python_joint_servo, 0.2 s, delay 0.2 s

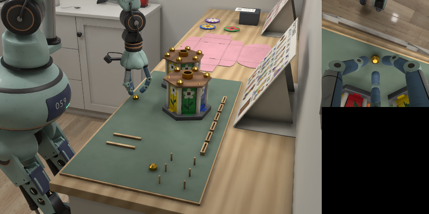R joints -24 25 136 -13 12 -43, 286 140 50, 0 0 -100, 18 98 0, 32, tips 0 -24 146, 21 12 146, -20 12 146. Torso joints 286. Base. Camera 767 -1017 634, -28 84 -46, 95 32 0
arm.servo_j([-0.423, 0.440, 2.377, -0.233, 0.215, -0.742])
arm.gripper.move(0.032)
arm.move_thumb(0.000, -0.024, 0.146)
arm.move_index(0.021, 0.012, 0.146)
arm.move_middle(-0.020, 0.012, 0.146)
torso.move(0.286)
base.move(0.000, 0.000, 0.000)

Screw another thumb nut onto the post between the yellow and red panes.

arm.servo_j([-0.418, 0.491, 2.368, -0.286, 0.173, -0.691])
arm.move_thumb(0.000, -0.023, 0.146)
